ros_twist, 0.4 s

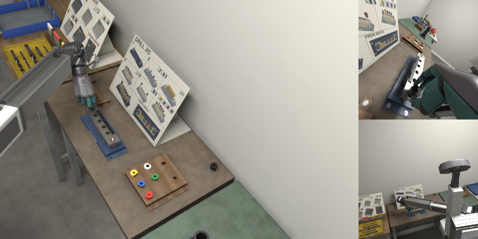R 543 509 92, -1 -1 -100, 0 -100 1, 22, tips 14 28 122, 24 66 123, 5 63 122, -8 29 64, -17 31 56. Base. Camera 361 -523 1093, 36 59 -72, 89 -44 9

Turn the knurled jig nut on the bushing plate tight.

twist: {linear: {x: 0.000, y: 0.000, z: -0.001}, angular: {x: 0.01, y: 0.00, z: 1.12}}
gripper: {position: 0.026}
thumb: {thumb_x: -0.004, thumb_y: -0.019, thumb_z: 0.004}
index: {index_x: 0.001, index_y: 0.013, index_z: 0.001}
middle: {middle_x: -0.001, middle_y: 0.012, middle_z: 0.002}
ring: {ring_x: 0.002, ring_y: 0.000, ring_z: 0.002}
little: {little_x: 0.000, little_y: 0.000, little_z: 0.000}
cmd_vel: {linear: {x: 0.000, y: 0.000}, angular: {z: 0.000}}
